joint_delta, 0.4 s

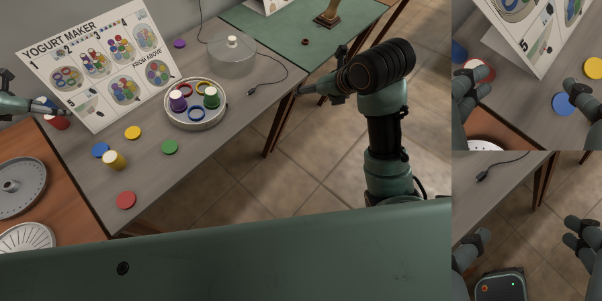R joints 13 29 134 26 -111 115, 491 -309 208, 54 -6 -84, -11 -99 0, 86, tips 0 -52 146, 12 51 147, -12 51 147. L joints 14 57 94 68 -75 73, 569 472 157, 50 -19 -84, -35 -94 0, 85, tips 0 52 146, 12 -51 147, -12 -50 147. Torso joints 746. Base. Camera 116 -7 638, 46 -6 -88, -12 -99 0

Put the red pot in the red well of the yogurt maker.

R500500500500500500501t500500500i500500500m500500500 L616417283412517405501t500500500i500500500m500500500 B500500500
